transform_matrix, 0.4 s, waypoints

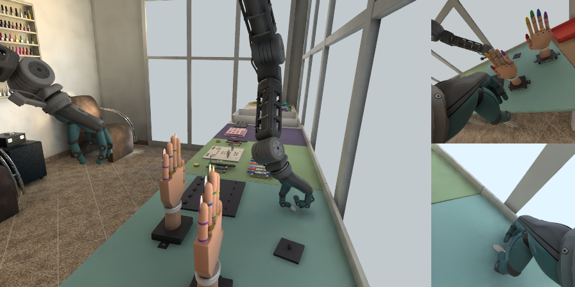R -137 -382 7, 0 0 -100, -67 -74 0, 13, tips 18 28 107, 18 67 108, 6 44 74, -10 41 66. L 150 122 204, -1 -2 -100, 49 87 -2, 24, tips 15 -27 124, 24 -67 125, 6 -67 125, -10 -40 66. Camera -503 283 425, 72 -63 -28, -66 -75 2
right matrix: 0.739 -0.673 0.004 -0.137 -0.673 -0.739 0.000 -0.382 0.003 -0.003 -1.000 0.007; gripper: 0.013; thumb: 0.018 0.028 0.107; index: 0.018 0.067 0.108; middle: 0.006 0.044 0.074; ring: -0.010 0.041 0.066
left matrix: -0.874 0.487 -0.006 0.150 0.487 0.873 -0.019 0.122 -0.005 -0.020 -1.000 0.204; gripper: 0.024; thumb: 0.015 -0.027 0.124; index: 0.024 -0.067 0.125; middle: 0.006 -0.067 0.125; ring: -0.010 -0.040 0.066

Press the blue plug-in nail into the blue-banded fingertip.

right matrix: 0.740 -0.673 0.004 -0.136 -0.673 -0.740 0.000 -0.381 0.003 -0.003 -1.000 0.004; thumb: 0.017 0.028 0.107; middle: 0.006 0.044 0.073
left matrix: -0.874 0.487 -0.006 0.150 0.487 0.873 -0.020 0.122 -0.005 -0.020 -1.000 0.204; gripper: 0.025; thumb: 0.015 -0.028 0.124; index: 0.025 -0.067 0.125
